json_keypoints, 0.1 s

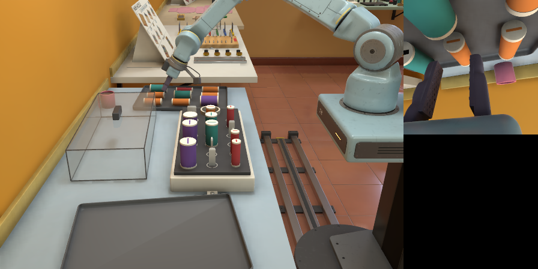R 695 -251 55, 48 -2 -88, 3 100 0, 34. Base. Camera 546 1113 514, 1 -90 -43, -100 -1 0
{"arm": {"points": [637.6, -248.4, 159.7, 694.3, -277.7, 54.7, 696.1, -224.1, 54.4]}, "base": [0.0, 0.0, 0.000]}

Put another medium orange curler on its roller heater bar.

{"arm": {"points": [638.2, -250.1, 138.8, 699.2, -279.5, 36.2, 701.3, -226.0, 36.1]}, "base": [0.0, 0.1, 0.000]}
